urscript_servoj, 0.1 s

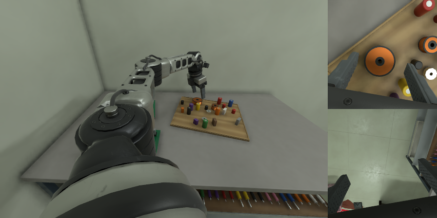R joints 158 36 -122 91 -39 105 -134, 353 -196 374, 0 0 -100, 0 100 0, 110. L joints 93 74 -93 47 -83 73 -23, 466 656 75, 32 3 -95, 9 -100 0, 74. Torso joints 313. Base. Head 72 33. Camera 68 84 406, 26 79 -55, 95 -31 0
servoj([2.7563, 0.6368, -2.1218, 1.5920, -0.6816, 1.8297, -2.3360]) # right
rq_move(0) # right
servoj([1.6180, 1.2914, -1.6147, 0.8275, -1.4437, 1.2798, -0.3933]) # left
rq_move(83) # left
set_torso([0.313])
set_base([0.000, 0.000, 0.0000])
set_head([1.2556, 0.5823])

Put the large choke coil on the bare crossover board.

servoj([2.7557, 0.6366, -2.1219, 1.5912, -0.6813, 1.8301, -2.3363]) # right
servoj([1.6091, 1.2847, -1.6127, 0.8220, -1.4381, 1.2651, -0.3933]) # left
